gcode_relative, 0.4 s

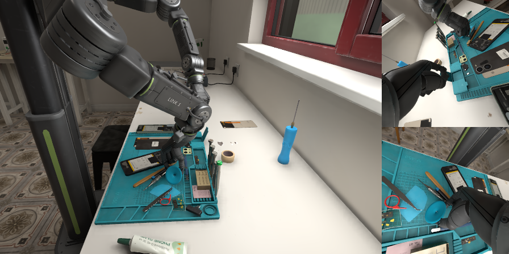R 288 -365 777, 13 -26 -96, -66 69 -28, 17, tips 12 20 105, 12 61 105, 6 37 56, -8 34 51, -18 34 45. L 421 -119 842, -6 0 -100, -13 99 1, 0, tips 28 -65 79, 24 -89 104, 5 -33 54, -8 -32 49, -18 -31 46. Base. Camera 189 -866 1180, 24 86 -45, 96 -26 2

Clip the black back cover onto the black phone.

T1 G91 G1 X-1.6 Y15.8 Z38.2 A0.0 B0.0 C-0.5 S14.9
T1 M100 (index) 0.3 -5.0 0.3
T1 M100 (middle) 0.0 -0.9 3.7
T1 M100 (ring) 0.1 -0.1 1.5
T1 M100 (little) -0.6 -0.3 1.3
